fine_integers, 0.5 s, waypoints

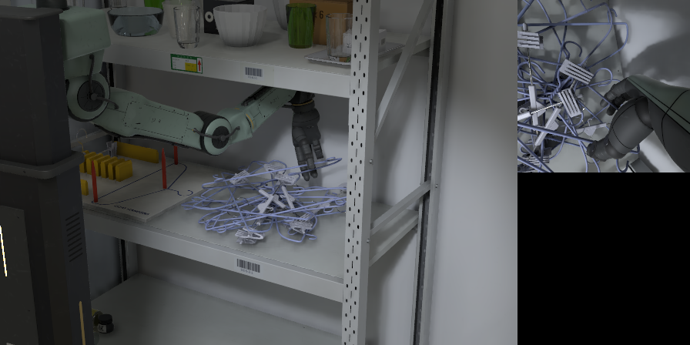R 715 -282 121, -45 -47 -76, 72 31 -62, 70, tips 18 9 149, 30 103 150, 7 95 149, -13 51 68. Base. Camera -1274 -1101 901, 84 41 -35, 44 -90 -1
71454,-28183,12114,-14443,-24049,10107,7050,1845,937,14920,3031,10309,14960,739,9484,14920,-1348,5137,6767,0,0,0

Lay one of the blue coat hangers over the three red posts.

68866,-27572,11666,-18008,-23968,6293,5488,2124,2642,14819,2926,9009,14961,748,9353,14842,-1343,5053,6815,9,0,0
